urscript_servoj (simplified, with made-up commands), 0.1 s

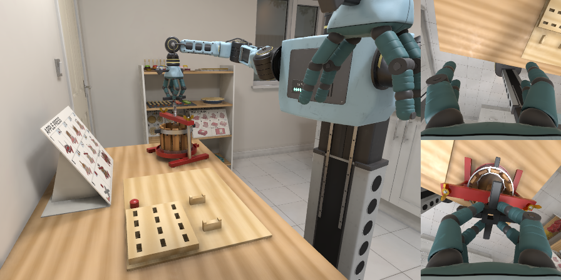R joints 63 114 -61 91 -80 94 -127, 276 -625 1070, 0 0 -100, 30 -96 0, 19, tips 18 -18 130, 19 17 130, -19 18 130, -19 -17 130. L joints 123 66 -96 109 -69 108 -45, 410 290 1167, 0 0 -100, 0 -100 0, 112, tips 19 66 131, 19 -66 131, -19 -66 131, -19 66 131. Torso joints 724. Base. Camera 747 483 1212, -49 -82 -28, -86 51 0
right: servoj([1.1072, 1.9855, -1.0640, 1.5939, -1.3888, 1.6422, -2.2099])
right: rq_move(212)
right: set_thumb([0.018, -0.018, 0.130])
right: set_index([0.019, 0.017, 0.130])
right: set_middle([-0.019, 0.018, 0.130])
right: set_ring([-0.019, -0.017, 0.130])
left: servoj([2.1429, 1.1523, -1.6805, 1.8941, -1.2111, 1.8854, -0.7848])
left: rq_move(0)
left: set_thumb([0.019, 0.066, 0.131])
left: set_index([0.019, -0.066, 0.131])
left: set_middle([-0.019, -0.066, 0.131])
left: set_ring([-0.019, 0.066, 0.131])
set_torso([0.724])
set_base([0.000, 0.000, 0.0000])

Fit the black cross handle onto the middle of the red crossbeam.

right: servoj([1.1049, 1.9864, -1.0806, 1.5970, -1.3875, 1.6229, -2.2132])
right: rq_move(247)
right: set_thumb([0.019, -0.014, 0.129])
right: set_index([0.021, 0.012, 0.128])
right: set_middle([-0.017, 0.012, 0.128])
right: set_ring([-0.017, -0.012, 0.128])
